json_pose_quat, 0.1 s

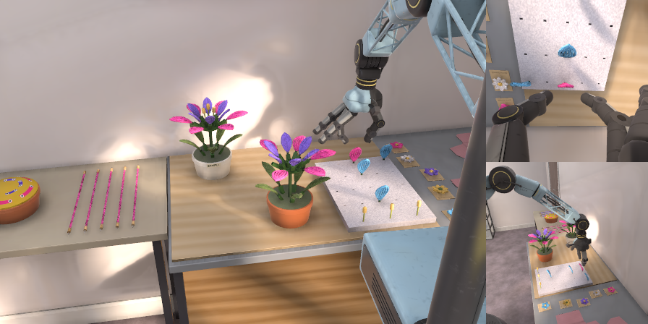R 907 8 128, 3 5 -100, -6 100 5, 51, tips 0 -38 176, 30 125 157, 0 36 178, -30 125 157. Camera -433 467 864, 86 -6 -51, -9 -100 -3
{"arm": {"position": [0.907, 0.008, 0.128], "rotation": [0.017, -0.028, 0.999, 0.026], "gripper": 0.051, "thumb": [0.000, -0.038, 0.176], "index": [0.030, 0.125, 0.157], "middle": [0.000, 0.036, 0.178], "ring": [-0.030, 0.125, 0.157]}}

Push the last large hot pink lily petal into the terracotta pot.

{"arm": {"position": [0.905, 0.006, 0.119], "rotation": [0.018, -0.028, 0.999, 0.025], "thumb": [0.000, -0.039, 0.176], "middle": [0.000, 0.037, 0.178]}}
